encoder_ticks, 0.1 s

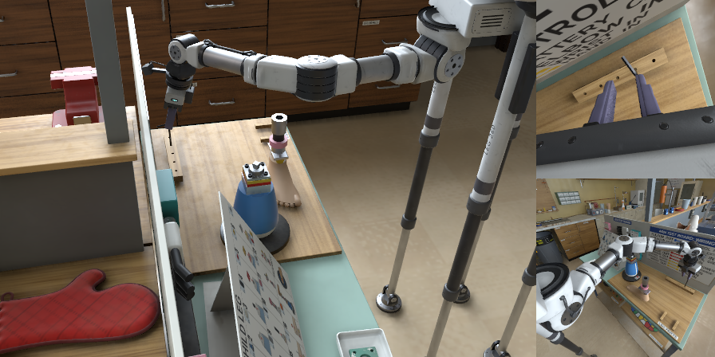R joints -21 95 98 71 -91 -72 -38, 897 -172 927, 22 -9 -97, -23 -97 4, 28. Torso joints 667. Base. Camera 988 1281 1865, -19 -76 -62, -97 23 3
1808,3130,3158,2859,1018,1225,1616,28,667,0,0,2048

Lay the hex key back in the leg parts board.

1728,3117,3149,2960,1063,1323,1750,28,665,0,0,2048
